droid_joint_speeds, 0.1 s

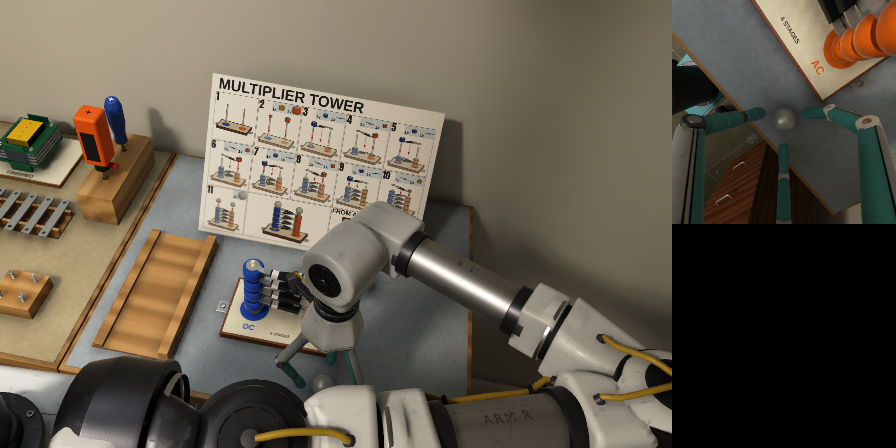R joints 109 82 -108 140 -93 85 -51, 297 -264 38, 0 1 -100, 33 -95 -1, 56, tips 0 -34 199, 29 17 200, -30 17 199. Torso joints 268. Base. Camera -137 -253 870, 68 0 -74, 10 -99 9

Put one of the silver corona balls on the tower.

[-0.08, 0.00, -0.03, -0.02, -0.09, -0.07, -0.01, 0.73, 0.000, 0.016, 0.000, -0.023, -0.017, 0.001, 0.023, -0.012, 0.000, 0.000, 0.000, 0.000, 0.00]
